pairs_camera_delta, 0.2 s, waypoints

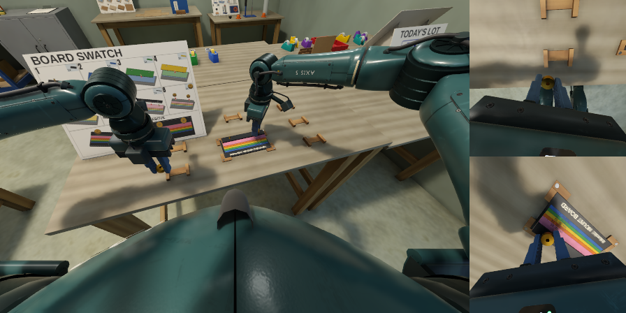R 77 -96 568, 0 62 78, -37 73 -58, 23. L -195 31 412, 0 63 78, 100 -2 1, 24. Base. Head 0 52. Camera 419, 0 -62 -78

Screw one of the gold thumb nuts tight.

R: position x=+1 y=+0 z=+0 rotation rx=+0.0 ry=+17.6 rz=+22.2 grip=-10 | L: position x=+0 y=+0 z=+0 grip=-9 | base forward=+0 left=+0 turn_left=+0.0
